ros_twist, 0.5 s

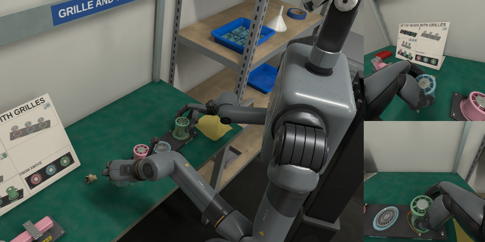R 422 -280 70, 38 46 -80, 77 -64 0, 51, tips 18 12 124, 27 80 125, 6 80 124, -14 43 57. L 536 101 137, 19 -50 -84, -94 -35 0, 46, tips 19 -17 124, 26 -79 125, 6 -80 124, -14 -43 56. Camera 221 815 1042, 14 -75 -65, -96 -27 10

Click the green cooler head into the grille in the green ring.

right_twist: {linear: {x: 0.000, y: 0.000, z: 0.001}, angular: {x: 0.00, y: 0.00, z: 0.00}}
right_gripper: {position: 0.080}
right_thumb: {thumb_x: -0.003, thumb_y: -0.034, thumb_z: -0.002}
right_index: {index_x: 0.003, index_y: 0.034, index_z: 0.000}
right_middle: {middle_x: 0.000, middle_y: 0.036, middle_z: 0.000}
right_ring: {ring_x: 0.000, ring_y: -0.001, ring_z: 0.010}
left_twist: {linear: {x: 0.083, y: -0.174, z: 0.109}, angular: {x: 0.00, y: 0.00, z: -0.33}}
left_gripper: {position: 0.032}
left_thumb: {thumb_x: -0.002, thumb_y: 0.000, thumb_z: 0.000}
left_index: {index_x: 0.000, index_y: 0.000, index_z: 0.000}
left_middle: {middle_x: 0.000, middle_y: 0.000, middle_z: 0.000}
left_ring: {ring_x: 0.000, ring_y: 0.000, ring_z: 0.000}
